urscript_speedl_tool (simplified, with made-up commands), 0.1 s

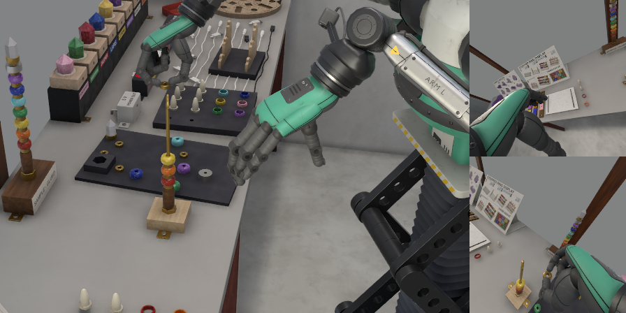R -108 682 1270, 5 94 -34, -99 -1 -16, 5, tips 18 32 107, 18 60 108, 7 45 63, -10 43 56, -22 41 51. L 79 576 868, 0 100 0, 97 0 23, 96, tips 15 12 123, 21 -106 124, 4 -106 125, -13 -107 122, -28 -104 102. Base. Camera 1751, 2 55 84, 100 -4 0

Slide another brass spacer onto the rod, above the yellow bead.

right: speedl(in_tool([0.131, 0.001, -0.027, 0.02, 0.00, -0.04]), a=5)
right: rq_move(255)
right: set_thumb([0.000, 0.000, 0.000])
right: set_index([0.000, 0.000, 0.000])
right: set_middle([0.000, 0.000, 0.000])
right: set_ring([0.000, 0.000, 0.000])
right: set_little([0.000, 0.000, 0.000])
left: speedl(in_tool([0.000, 0.000, 0.000, 0.00, 0.00, 0.00]), a=5)
left: rq_move(0)
left: set_thumb([0.000, 0.000, 0.000])
left: set_index([0.000, 0.000, 0.000])
left: set_middle([0.000, 0.000, 0.000])
left: set_ring([0.000, 0.000, 0.000])
left: set_little([0.000, 0.000, 0.000])
set_base([0.000, 0.000, 0.00])
